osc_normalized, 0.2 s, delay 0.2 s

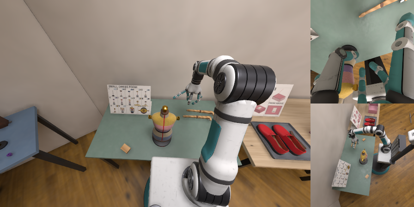R 557 -45 319, -22 5 -97, -95 -22 21, 39, tips 0 -27 146, 111 -36 131, 16 22 147, -16 22 146, -113 -37 129. Base. Camera 20 190 897, 65 3 -76, 5 -100 0

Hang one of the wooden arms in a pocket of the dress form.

[0.127, -0.213, -0.219, -0.017, -0.011, -0.072, 0.50, 0.000, 0.000, 0.000, 0.000, 0.000, 0.000, 0.000, 0.000, 0.000, 0.000, 0.000, 0.000, 0.000, 0.000, 0.000, 0.000, 0.000, 0.000]
